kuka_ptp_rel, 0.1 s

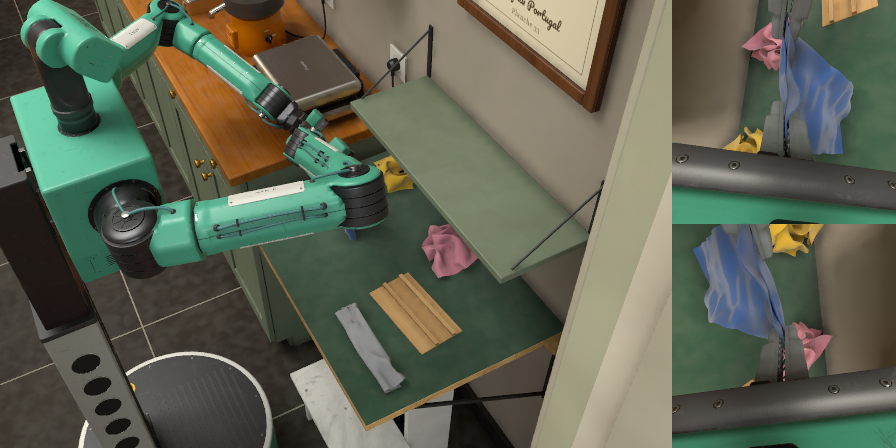R joints 96 21 -115 109 44 -62 15, 615 -8 236, 62 14 -77, 78 0 62, 3. L joints 79 46 -102 110 -132 26 161, 616 79 221, 48 -62 -62, -77 3 -64, 3. Torso joints 756. Base. Camera 25 -1251 1504, 28 63 -72, 89 -45 -5

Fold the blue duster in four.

R: PTP_REL {A1 -0.79, A2 -0.27, A3 -0.31, A4 -1.14, A5 -0.67, A6 0.68, A7 -0.09}
R: GRIP(3.4)
L: PTP_REL {A1 -2.15, A2 -0.92, A3 2.00, A4 -0.59, A5 -2.08, A6 3.04, A7 -0.89}
L: GRIP(0.0)
